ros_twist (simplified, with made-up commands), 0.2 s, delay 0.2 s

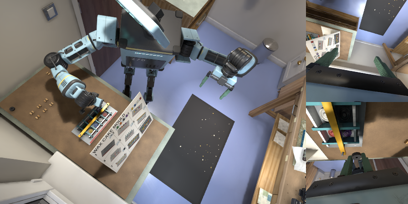R 366 -283 949, -39 21 -90, -36 -93 -6, 27. L 402 325 1279, 29 -17 -94, 51 86 0, 110. Base. Camera 799 -103 1974, -40 16 -90, -1 98 18

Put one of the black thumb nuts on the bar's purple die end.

right_twist: {linear: {x: -0.005, y: 0.077, z: 0.009}, angular: {x: -0.05, y: 0.15, z: -0.28}}
right_gripper: {position: 0.015}
left_twist: {linear: {x: 0.000, y: 0.000, z: 0.000}, angular: {x: 0.00, y: 0.00, z: 0.00}}
left_gripper: {position: 0.110}
cmd_vel: {linear: {x: 0.000, y: 0.000}, angular: {z: 0.00}}
